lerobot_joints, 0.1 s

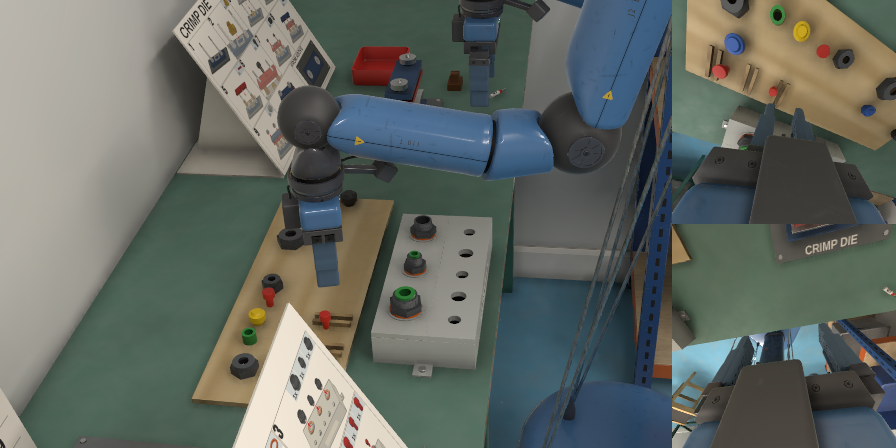R joints -14 -16 130 0 -114 14, 315 -159 130, 0 0 -100, 0 -100 0, 94. L joints 11 8 96 0 -105 5, 477 290 82, 0 -1 -100, 28 -96 1, 27. Torso joints 810. Base. Camera 181 1307 857, 22 -80 -55, -97 -21 -8
{"right_j1.pos": -13.6, "right_j2.pos": -15.9, "right_j3.pos": 130.1, "right_j4.pos": 0.0, "right_j5.pos": -114.2, "right_j6.pos": 13.6, "right_grip.pos": 100, "left_j1.pos": 10.7, "left_j2.pos": 8.1, "left_j3.pos": 96.4, "left_j4.pos": 0.4, "left_j5.pos": -104.7, "left_j6.pos": 5.5, "left_grip.pos": 29, "t1.pos": 810.2, "forward.pos": 0.0, "left.pos": 0.0, "turn_left.pos": 0.0}

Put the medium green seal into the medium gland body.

{"right_j1.pos": -13.6, "right_j2.pos": -15.9, "right_j3.pos": 130.1, "right_j4.pos": 0.0, "right_j5.pos": -114.2, "right_j6.pos": 13.6, "right_grip.pos": 100, "left_j1.pos": 13.3, "left_j2.pos": 17.8, "left_j3.pos": 82.0, "left_j4.pos": -0.1, "left_j5.pos": -99.9, "left_j6.pos": 20.4, "left_grip.pos": 29, "t1.pos": 810.2, "forward.pos": -0.1, "left.pos": -0.2, "turn_left.pos": 0.0}
